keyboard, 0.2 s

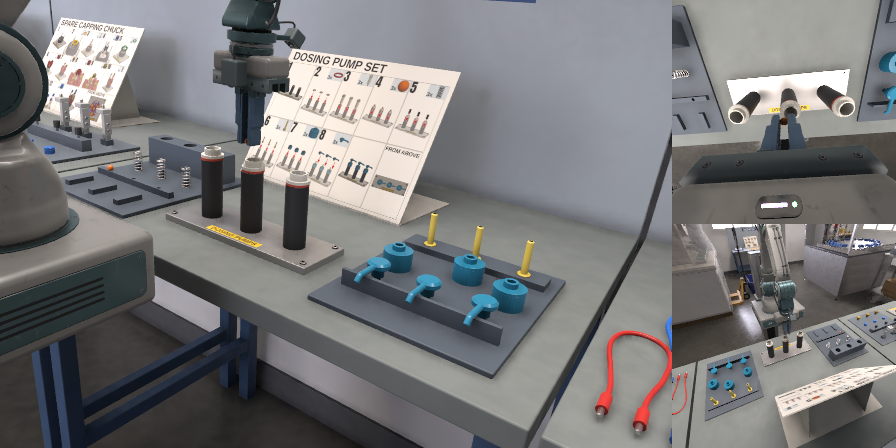R -118 185 826, -1 100 0, 81 1 -58, 10. Base. Camera 339, 3 36 93, 100 -8 0

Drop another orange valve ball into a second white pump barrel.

> d6 f13 s5 x3
